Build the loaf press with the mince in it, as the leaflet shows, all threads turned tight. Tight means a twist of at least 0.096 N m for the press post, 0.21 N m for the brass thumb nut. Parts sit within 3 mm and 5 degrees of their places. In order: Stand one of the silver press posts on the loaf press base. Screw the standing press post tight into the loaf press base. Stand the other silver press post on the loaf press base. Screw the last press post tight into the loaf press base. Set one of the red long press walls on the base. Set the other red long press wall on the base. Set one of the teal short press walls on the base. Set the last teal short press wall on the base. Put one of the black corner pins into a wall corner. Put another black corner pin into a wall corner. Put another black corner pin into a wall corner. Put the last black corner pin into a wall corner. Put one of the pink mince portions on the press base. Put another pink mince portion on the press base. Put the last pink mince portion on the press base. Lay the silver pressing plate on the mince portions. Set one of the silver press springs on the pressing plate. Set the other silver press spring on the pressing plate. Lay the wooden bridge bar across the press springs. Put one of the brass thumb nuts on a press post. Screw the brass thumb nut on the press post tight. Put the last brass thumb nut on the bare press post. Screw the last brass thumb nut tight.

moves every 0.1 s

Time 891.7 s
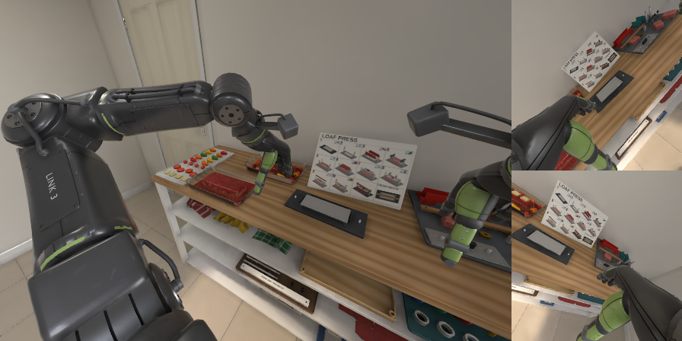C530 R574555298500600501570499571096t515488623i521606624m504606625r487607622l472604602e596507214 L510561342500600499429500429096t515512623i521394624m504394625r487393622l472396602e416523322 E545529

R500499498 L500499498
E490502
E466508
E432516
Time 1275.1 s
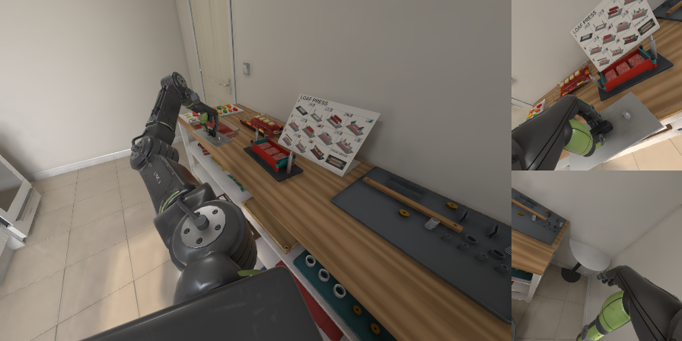C537 R586536184502600500594498533096t515488623i521606624m504606625r487607622l472604602e562533116 L452582426501600500427501432009t515466624i524442625m506442625r490457556l478458551e433563342 E571537

B550498442
B551498441
B545498447
B533499460
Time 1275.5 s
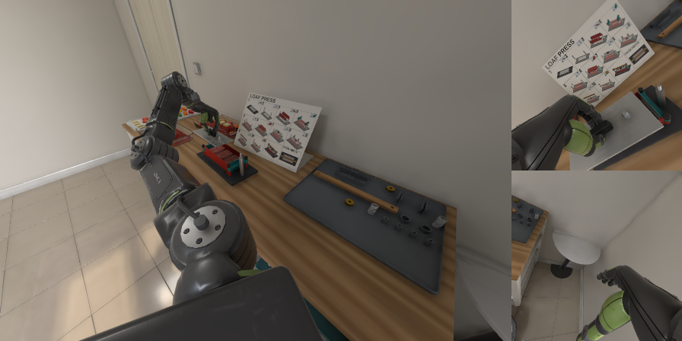C538 R585536184500600500594500533096t515488623i521606624m504606625r487607622l472604602e557533113 L451582425499600499427499432009t515466624i524442625m506442625r490457556l478458551e432563342 E571537

B517499478
hold
hold
hold
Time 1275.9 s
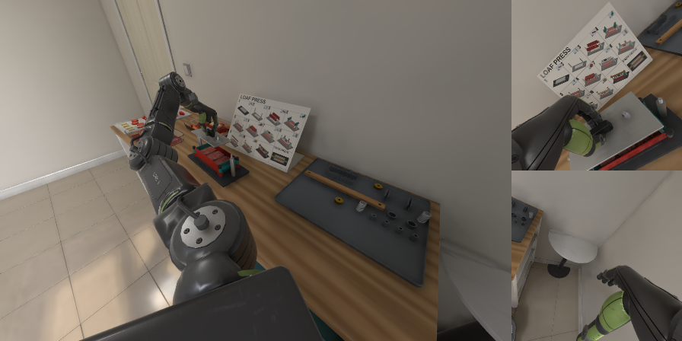C538 R584536184501600501594499533096t515488623i521606624m504606625r487607622l472604602e559533114 L449581425500600500427500432009t515466624i524442625m506442625r490457556l478458551e434563343 E571537

hold
hold
hold
hold
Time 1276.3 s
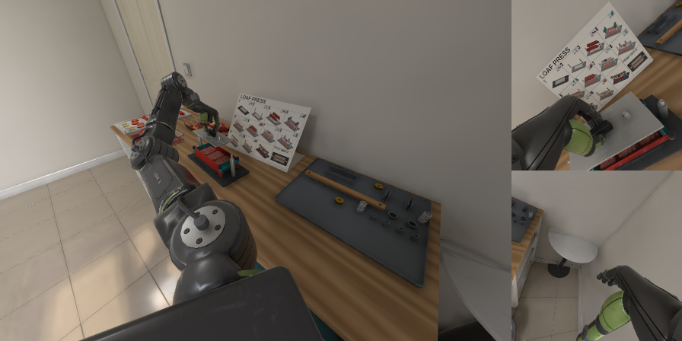C538 R585536184500600500594500533096t515488623i521606624m504606625r487607622l472604602e559533114 L451582425499600500427499432009t515466624i524442625m506442625r490457556l478458551e434563343 E571537

hold
hold
L501499499
L502507499
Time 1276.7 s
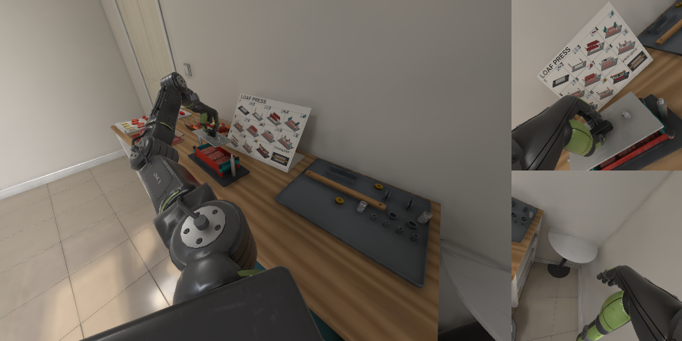C538 R585536184501600500594499533096t515488623i521606624m504606625r487607622l472604602e559533114 L450582425500600500427500432009t515466624i524442625m506442625r490457556l478458551e434563343 E571537

L502517499
L501526499
L501530499
L501528499t503480493i498511496m500510495
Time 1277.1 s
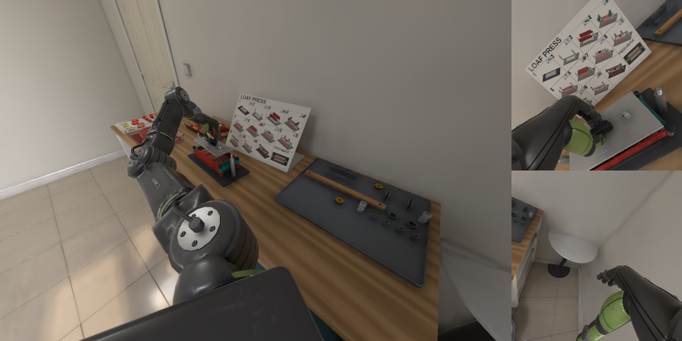C538 R585536184501600500594499533096t515488623i521606624m504606625r487607622l472604602e559533114 L450594425500600500427500432009t515466624i524442625m506442625r490457556l478458551e432568341 E571537

L502521499
L501510499
hold
L502498499
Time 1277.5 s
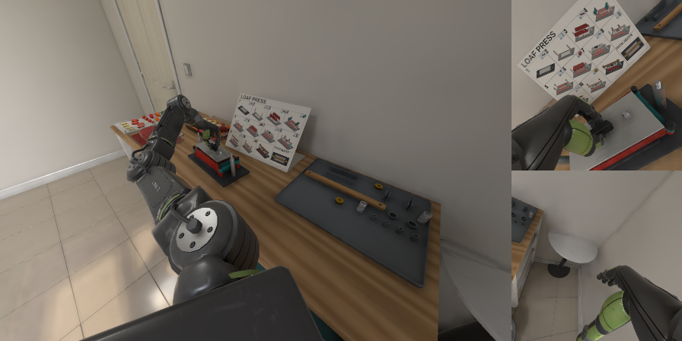C538 R585536184501600500594499533096t515488623i521606624m504606625r487607622l472604602e559533114 L450599425500600500427500432009t515466624i524443625m507442625r490457556l478458551e431571339 E571537

hold
L501498500
L501500504500500499500
L502502507501499498500
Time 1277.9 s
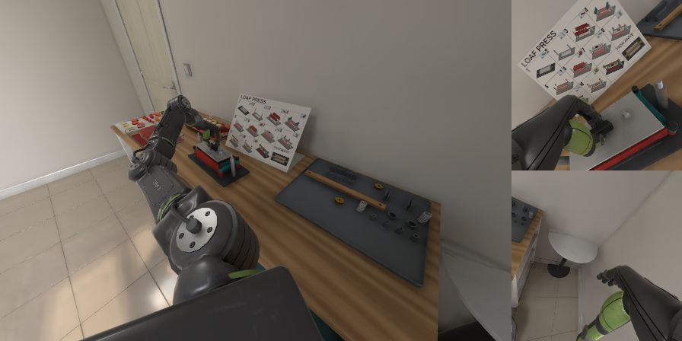C538 R585536184501600500594499533096t515488623i521606624m504606625r487607622l472604602e559533115 L450600427501600500427501432009t515466624i524443625m507442625r490457556l478458551e432571340 E571537

L502504505501499498500
L502505501
L501505499
L501504498
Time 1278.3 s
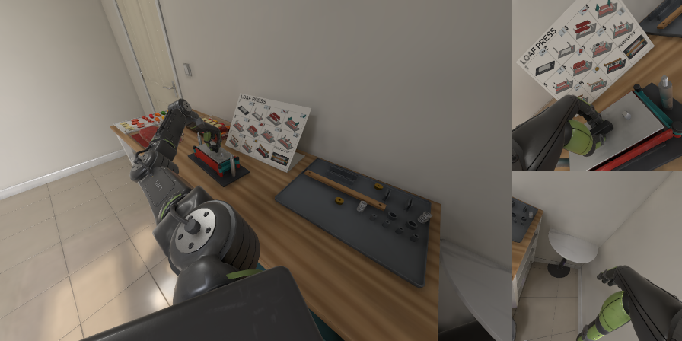C538 R585536184501600500594499533096t515488623i521606624m504606625r487607622l472604602e559533114 L451603427502600501428502431009t515466624i524443625m507442625r490457556l478458551e432572340 E571537

L501505498
L502506499
L502506500
L501506499
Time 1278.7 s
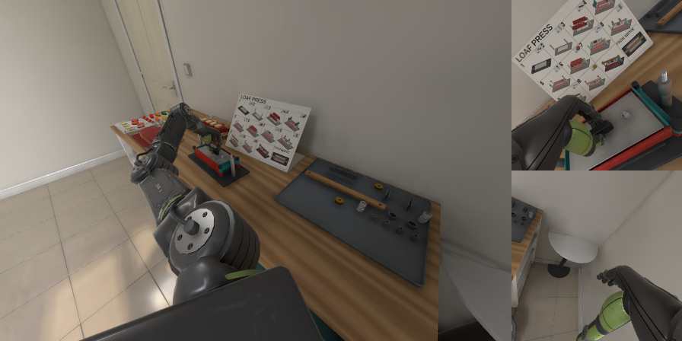C538 R585536184501600500594499533096t515488623i521606624m504606625r487607622l472604602e559533114 L451606427502600501428502431009t515466624i524443625m507442625r490457556l478458551e432573340 E571537

L501503499
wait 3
Lt501490497i499505498m499505498
Lt500499500i500500501m500501500
Lt500502500i500498500m500498500
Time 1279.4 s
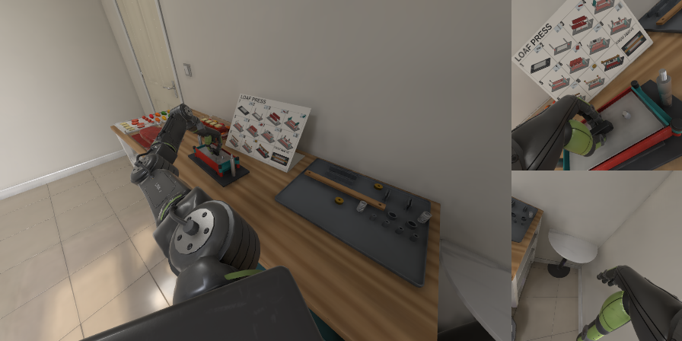C538 R585536184501600500594499533096t515488623i521606624m504606625r487607622l472604602e559533115 L451606428503600501428502431009t515467624i524442625m507442625r490457556l478458551e432574340 E571537

Lt500504500i500496500m500496500
Lt500507500i500491500m500491500r500501502l500501501
L501500499t500507500i500492500r500500504l501503503
Lt500505500r500501504l500501504
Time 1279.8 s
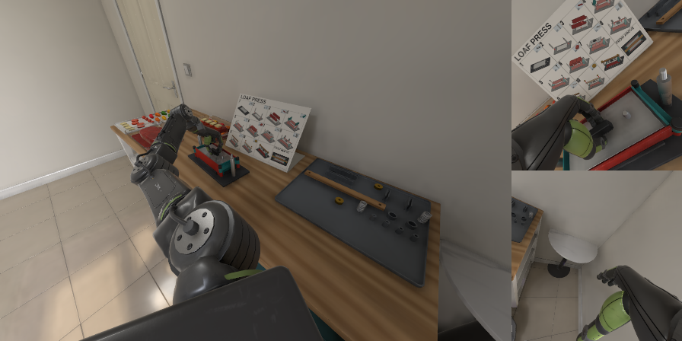C538 R585536184501600500594499533096t515488623i521606624m504606625r487607622l472604602e559533115 L451607427502600501428502431023t515473624i524435626m507434625r490457558l478459552e432574340 E571537

Lt500503500i500497500m499499500r500502507l501502504
L501499500i500499500l501501506
Lr500500503l501501504
L501492500t500507500i500495500m500495500r500500502
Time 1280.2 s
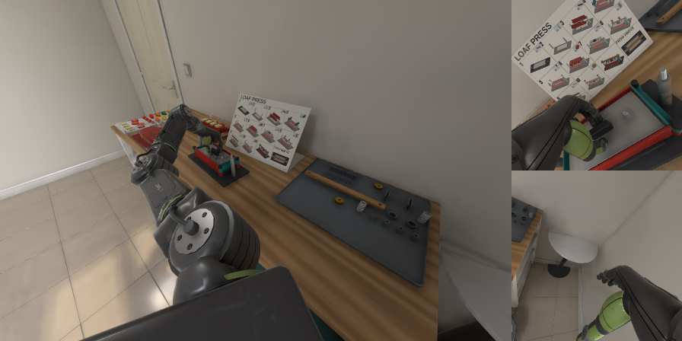C538 R585536184501600500594499533096t515488623i521606624m504606625r487607622l472604602e559533115 L451607428502600501428502431027t515475624i524432625m506433625r490459564l479461558e432574340 E571537

L501480500t500508500l500500501
L507473497500501500500t500504500l500500501
L517475492500503500500t500499500r500501501
L530482485500505500500
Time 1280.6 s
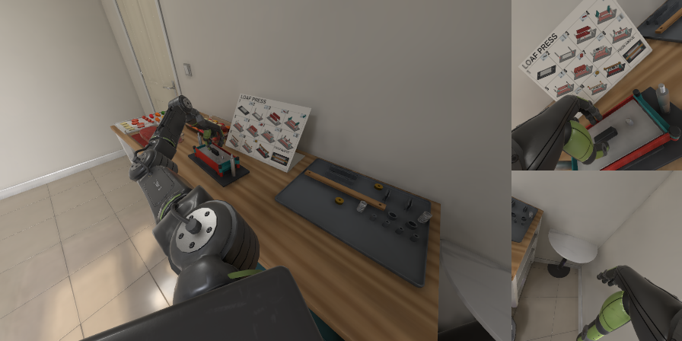C538 R585536184501600500594499533096t515488623i521606624m504606625r487607622l472604602e559533115 L453598426502600501426502432038t515481624i524427625m506428625r490459566l479461559e432571340 E571537

L543489478500508500500
L553494474500510500500
L556498472500511500500
L558500470499511500500
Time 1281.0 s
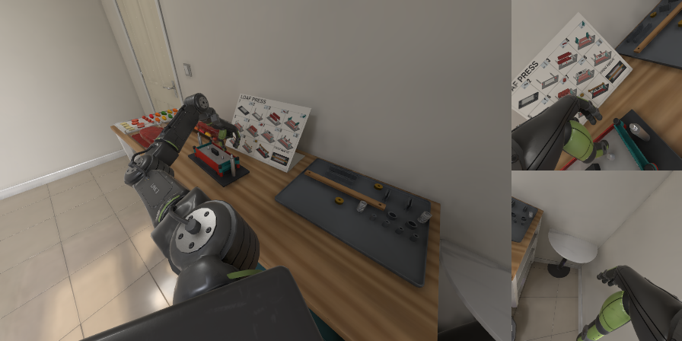C538 R585536184501600500594499533096t515488623i521606624m504606625r487607622l472604602e559533115 L471595417502600501419502441036t515479624i524427625m506428625r490460566l479461559e430573338 E571537

L558501470499511500500
L557502471500511500500e506504505
L558502471500511499500
L557503471500511499500
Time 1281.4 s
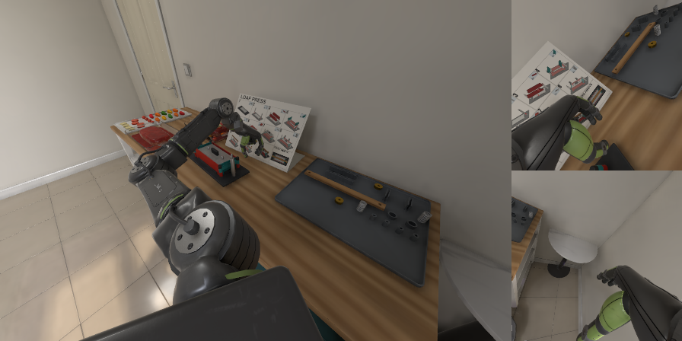C538 R585536184501600500594499533096t515488623i521606624m504606625r487607622l472604602e559533115 L498596403501600500410501457036t515479624i524427625m506428625r490460566l479461559e432574340 E571537

L557503470500511500500
L557504470499511500500
L557504471499511500500
L556504471500511500500e523492518
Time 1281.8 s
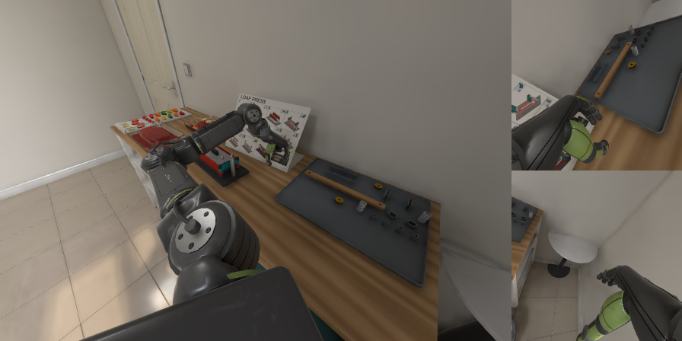C538 R585536184501600500594499533096t515488623i521606624m504606625r487607622l472604602e559533115 L522598390500600499404500473036t515479624i524427625m506428625r490460566l479461559e438570346 E571537

L557505470500511499500
L557505471500511499500
L556506470500511500500
L555505470500510500500
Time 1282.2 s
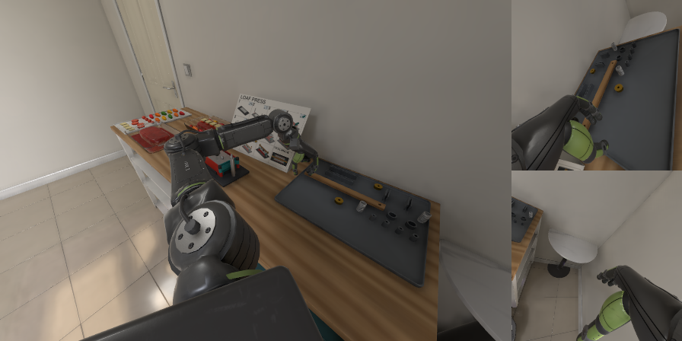C538 R585536184501600500594499533096t515488623i521606624m504606625r487607622l472604602e559533115 L543601379500600499401500487036t515479624i524427625m506428625r490460566l479461559e452564355 E571537

L555505471500510500500
L556506471501511500500
L556507471501511499500
L555507471500511499500
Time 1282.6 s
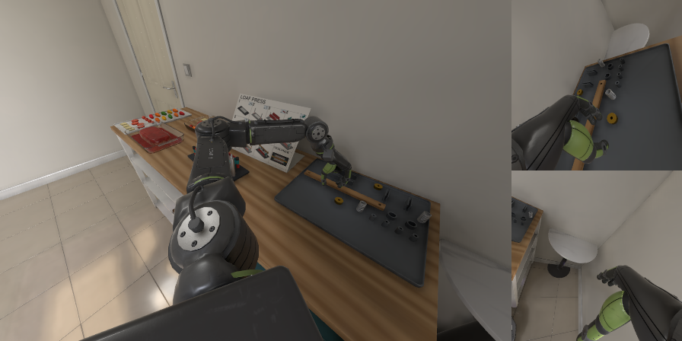C538 R585536184501600500594499533096t515488623i521606624m504606625r487607622l472604602e559533115 L570604365499600500400499505036t515479624i524427625m506428625r490460566l479461559e472557362 E571537

L553507471500510500500
L547508475500509500500e549490500
L536509481500507499500e538492498
L522506488501504499500
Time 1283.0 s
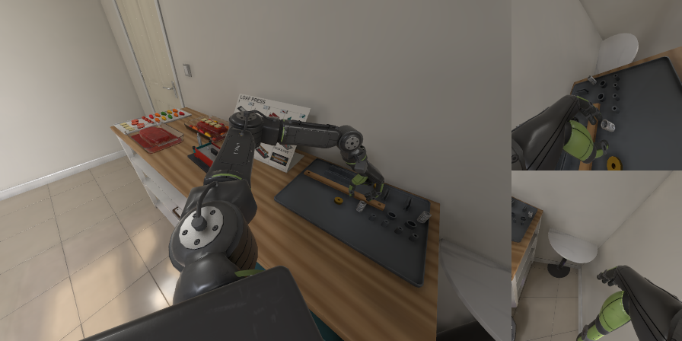C538 R585537184501600500594499533096t515488623i521606624m504606625r487607622l472604602e558533115 L590608355499600499402499518036t515479624i524427625m506428625r490460566l479461559e492553362 E571537

hold
L500500499
hold
hold
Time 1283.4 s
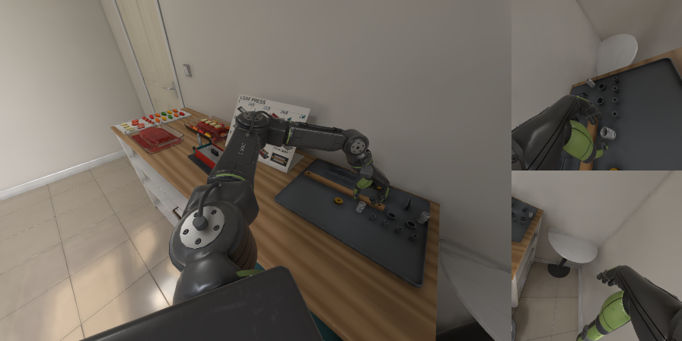C538 R585537184501600500594499533096t515488623i521606624m504606625r487607622l472604602e558533115 L593610354499600500402499520036t515479624i524427625m506428625r490460566l479461559e495553362 E571537

hold
hold
L497498500
hold
hold
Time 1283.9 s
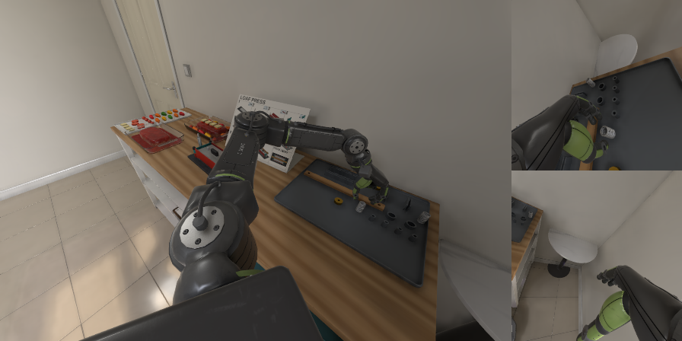C538 R585537184500600500594499533096t515488623i521606624m504606625r487607622l472604602e558533115 L592609354499600500402499519036t515479624i524427625m506428625r490460566l479461559e494553362 E571537

hold
hold
L501508499500501499500
L501516499t500495500i500505500m500505500
L500519500499501500500
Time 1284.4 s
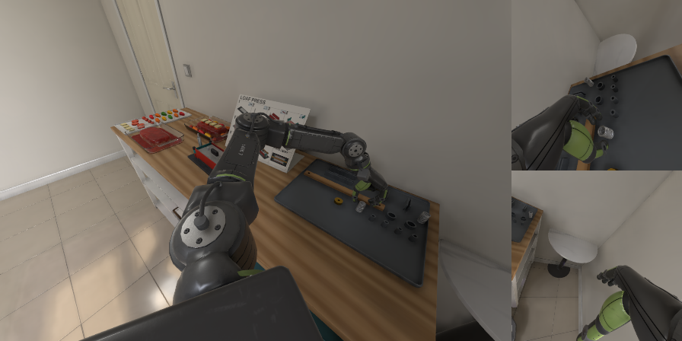C538 R585537184500600500594499533096t515488623i521606624m504606625r487607622l472604602e558533115 L593613354500600500402500520034t515478624i524428625m506429625r490460566l479461559e495554362 E571537

L500516500i500506500m500505500
L499509499t500496500i500506500m500505500
Li500506500m500505500
Lt500497500i500506500m500505500
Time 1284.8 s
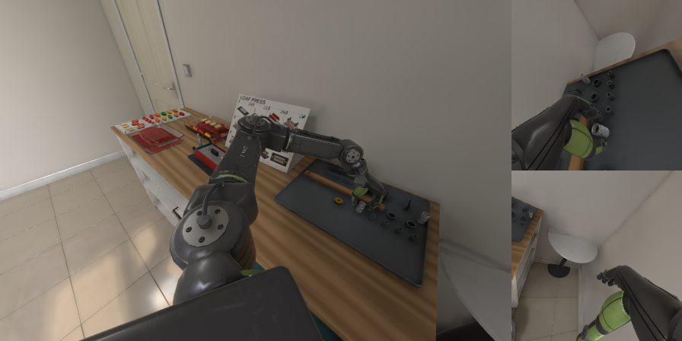C538 R585537184500600500594499533096t515488623i521606624m504606625r487607622l472604602e558533114 L593618354500600499402500521021t515472624i524436626m506436625r490460566l479461559e495556362 E571537

Lt500496500i500506500m500505500
Lt500496500i500506500m500505500
Lt499500500i499502500m500501500
Lt500496499i499503499m500502499r500500499
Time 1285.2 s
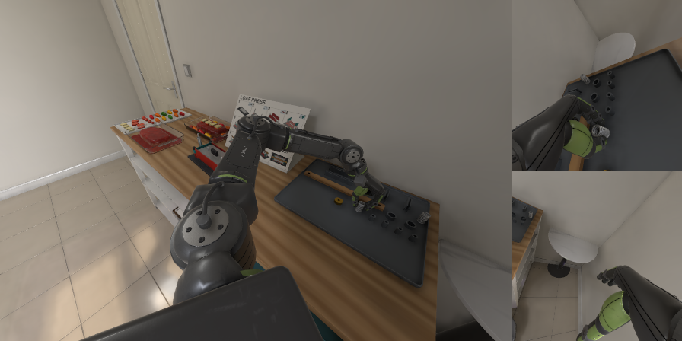C538 R585537184500600500594499533096t515488623i521606624m504606625r487607622l472604602e558533115 L593618354500600499402500521017t515472625i524441626m506439626r490460566l479461559e495556362 E571537

Lt501491498i499504498m500504498r500500497l500499498
L499498500t502487496i499505497m500505497l501500497
L500491500t502488497i499505498r500500497l501499497
L498481501t502488497i499507499m499506498r500500497l501499498
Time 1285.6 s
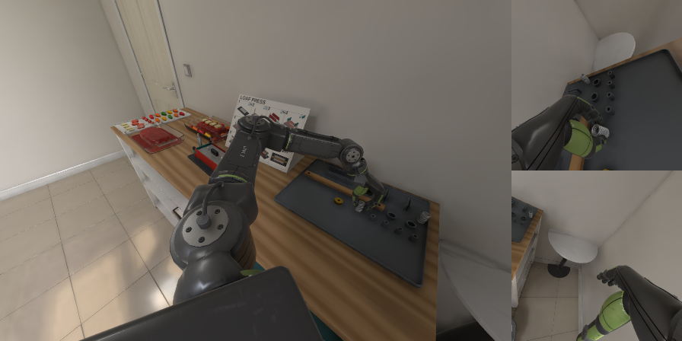C538 R585537184500600500594499533096t515488623i521606624m504606625r487607622l472604602e558533114 L593617354500600499402500521015t515470624i524441625m507440625r490460563l479461557e495555362 E571537

L490471505500497499500i499507498r500500497l501500498
L479466510500493500500t501489497r500500497l500500498
L466468517500489500500r500500497l500500498
L456474524500486500500
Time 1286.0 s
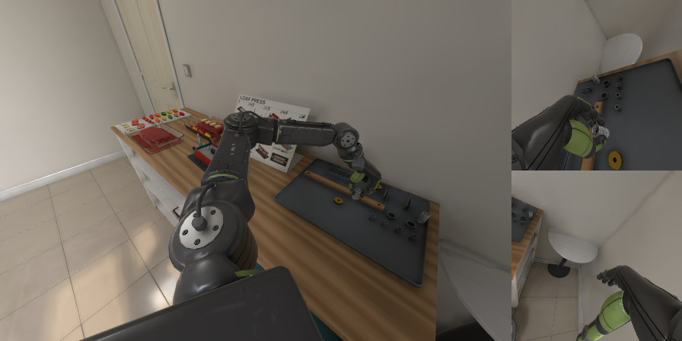C538 R585537184500600500594500533096t515488623i521606624m504606625r487607622l472604602e558533115 L587605357500600499401500514014t515470624i525442625m506440626r490460560l479460554e485554363 E571537

L450481527500484500500m500506497r500499498l500499498
L449484528500483500500
L449487528500483500500
L449489528500483501500t501488497r500499499l500499498e458518487
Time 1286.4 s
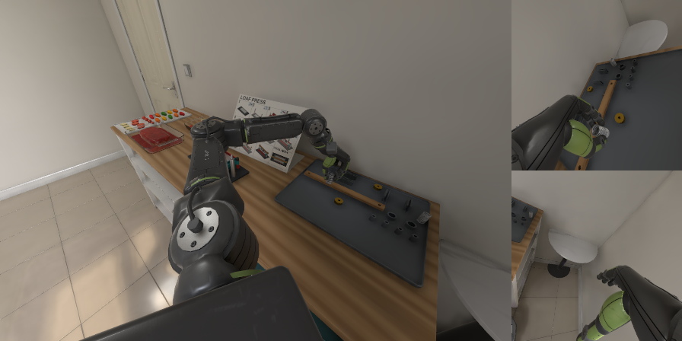C538 R585537184501600500594499533096t515488623i521606624m504606625r487607622l472604602e559533114 L563597370501600500401501487014t515470624i525442625m506440625r490459558l479459552e464559360 E571537

L449490528500483501500e462521486
L449491528500483501500e466522485
L448492528500483501500m500506498r499499499
L449494528500484501500
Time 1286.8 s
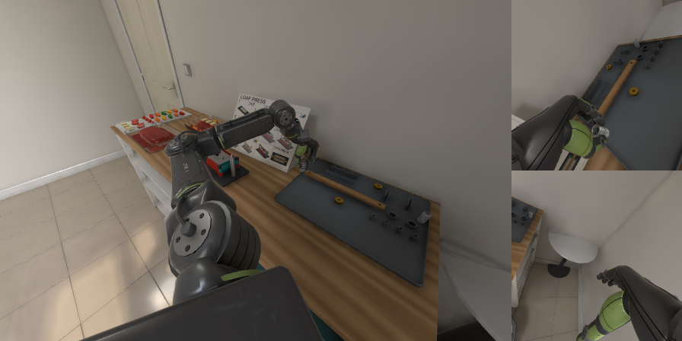C538 R585536184501600500594499533096t515488623i521606624m504606625r487607622l472604602e559533115 L543593381501600500406501465014t515470624i525442625m506440625r490458557l478458551e448567353 E571537

L448494529500483501500
L449494529500483501500
L448494528501483501500e482514485
L449495528501483501500e485513486
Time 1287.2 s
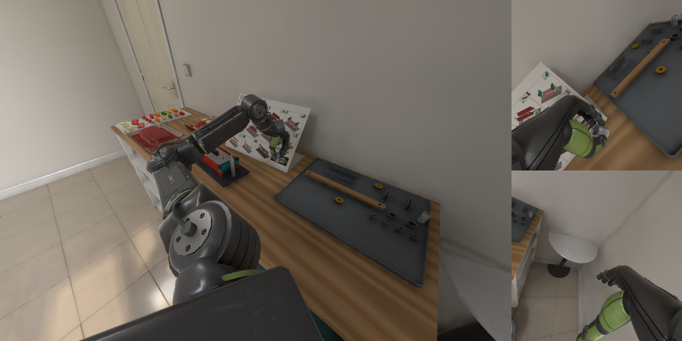C538 R585536184501600500594499533096t515488623i521606624m504606625r487607622l472604602e559533115 L518591395501600500420500440014t515470624i525442625m506440626r490458556l478458551e439573346 E571537

L449496528500483501500e487508488
L449496529500483501500e488505489
L448497529501483501500e490505490
L449497529501483501500e492502492
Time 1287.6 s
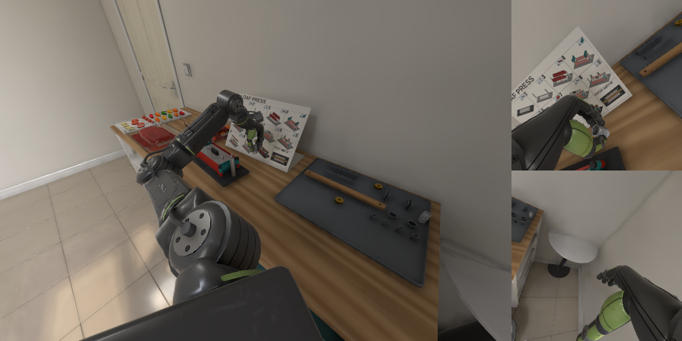C538 R585536184501600500594499533096t515488623i521606624m504606625r487607622l472604602e559533115 L495589408500600500438500421014t515470624i525442625m506440626r490458556l478458551e434576341 E571537

L450497528500483501500e494500494
L449498528500483501500e496500496
L449499528501483501500
L449500528501483501500
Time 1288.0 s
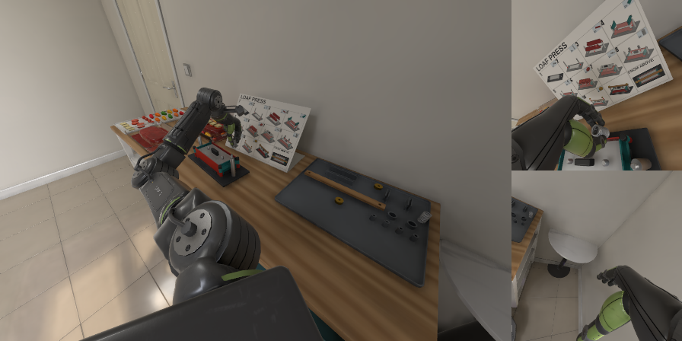C538 R585536184501600500594499533096t515488623i521606624m504606625r487607622l472604602e559533115 L472589420500600500460500408014t515470624i525442625m506440626r490458556l478458551e432576339 E571537

L449500529501483501500
L450501529501483501500
L452504527501483501500
L456507524501485501500
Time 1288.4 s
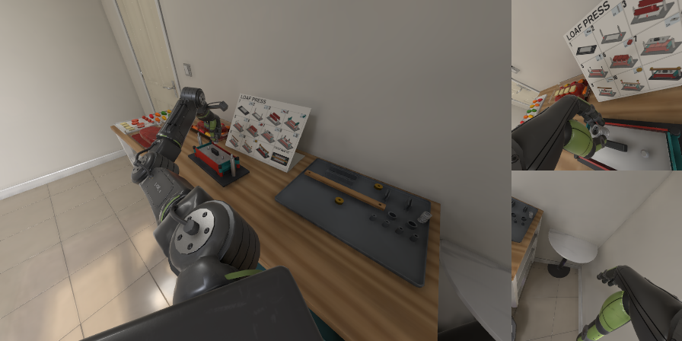C538 R585536184501600500594499533096t515488623i521606624m504606625r487607622l472604602e559533115 L450591433500600500485500401014t515470624i525442625m506440626r490458556l478458551e433572341 E571537

L469511518501489501500
L482513511501493501500
L494508505
L499502501
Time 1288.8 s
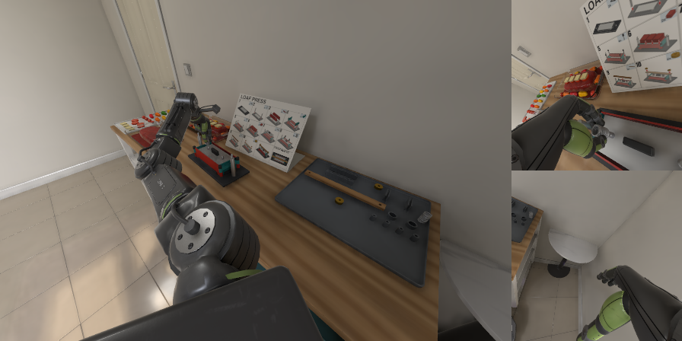C538 R585536184501600500594499533096t515488623i521606624m504606625r487607622l472604602e559533114 L440596438500600500496500400014t515470624i525442625m506440626r490458556l478458551e434571342 E571537

hold
hold
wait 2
L503498500
L504498500
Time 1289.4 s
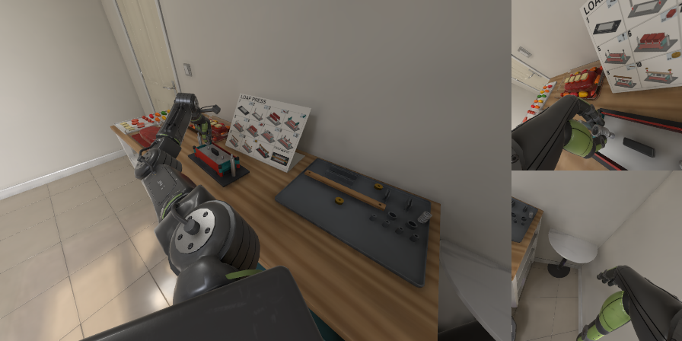C538 R585536184501600500594499533096t515488623i521606624m504606625r487607622l472604602e559533115 L440596438500600500496500400014t515470624i525442625m506440626r490458556l478458551e434571342 E571537

hold
L502499499
hold
hold
L502503498e501506500
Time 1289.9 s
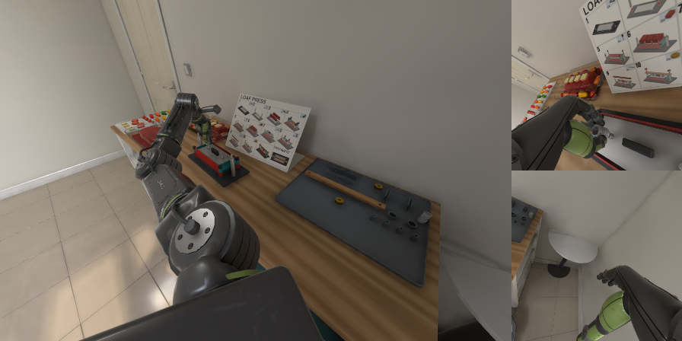C538 R585536184501600500594499533096t515488623i521606624m504606625r487607622l472604602e559533115 L441596438500600500496500400014t515470624i525442625m506440626r490458556l478458551e434571343 E571537

L502509496
L502510497
L502509499
L502509499
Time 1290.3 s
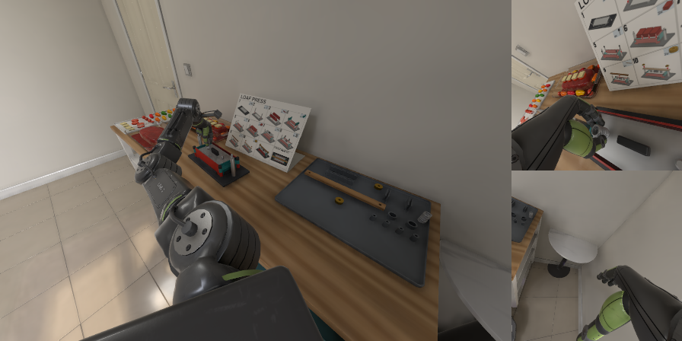C538 R585536184501600500594499533096t515488623i521606624m504606625r487607622l472604602e559533115 L441601438500600500496500400014t515470624i525442625m506440626r490458556l478458551e434574341 E571537

L501508499
hold
hold
L502499499
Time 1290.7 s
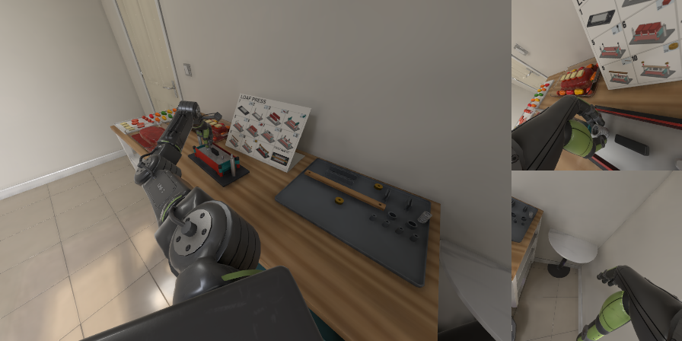C538 R585536184501600500594499533096t515488623i521606624m504606625r487607622l472604602e559533115 L441603438500600500496500400014t515470624i525442625m506440626r490458556l478458551e434575341 E571537

hold
Lt501491498i498504499m500505498r500499500
Lt500497499i499501499m500502499
Lt500501500i500499500m500499500r500501500
Lt500503500i501497500m500497500r500501500
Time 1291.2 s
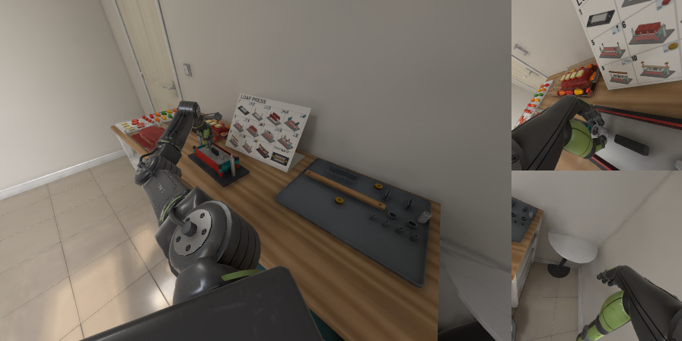C538 R585536184501600500594499533096t515488623i521606624m504606625r487607622l472604602e559533115 L441603438500600500496500400016t515471624i524441625m506439626r490457556l478458551e434575341 E571537

Lt500505500i501495500m500495500
Lt500509500i500488500m500489500r500500503l500502504
Lt500505500i499491500m500492500r500501504l500501503
Lt500501500m500496500r500501507l501502506
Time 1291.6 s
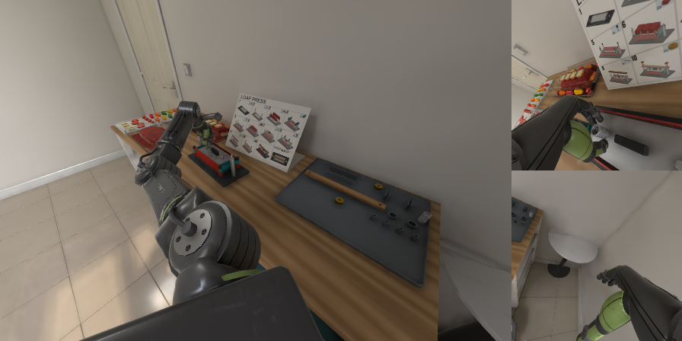C538 R585536184501600500594499533096t515488623i521606624m504606625r487607622l472604602e559533115 L441603438500600500496500400033t515478624i525431625m506430626r490459559l478460553e434575341 E571537

L501497499t500501500i499497500m500498500l501501503
L501486500r500500504l500500502
L502476499t500501500r500500502l500500502
L510475496500501500500r500500502
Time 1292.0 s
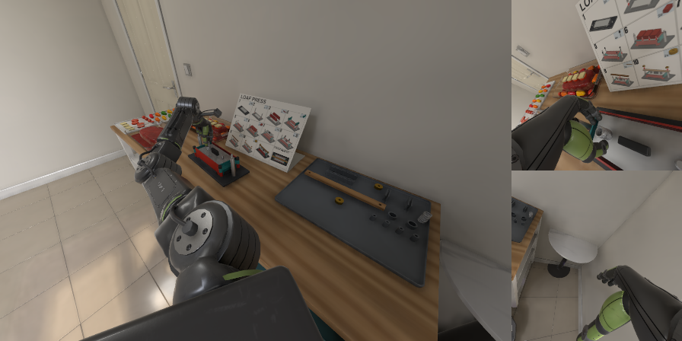C538 R585536184501600500594499533096t515488623i521606624m504606625r487607622l472604602e559533115 L441598437500600500496500400036t515479624i524428625m506428626r490459564l478460557e434573342 E571537

L519480491500502500500
L534487484500503500500l500500502
L546493478500504500500
L553497475500505500500
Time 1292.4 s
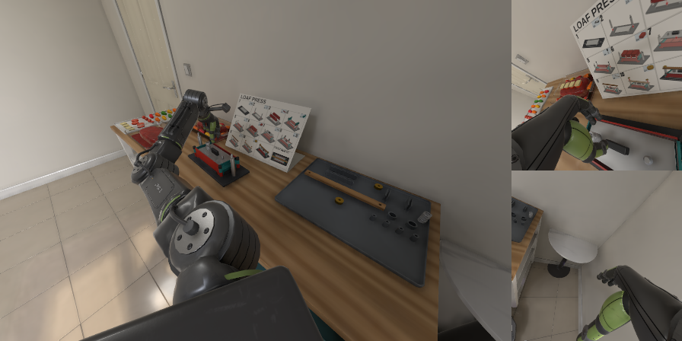C538 R585536184501600500594499533096t515488623i521606624m504606625r487607622l472604602e559533115 L454592431499600501492501400036t515479624i524428625m506428626r490459566l478461559e432574340 E571537

L557499473500506500500l501500500
L557501473499506499500e502506500
L557501473499506499500
L557501473500505499500
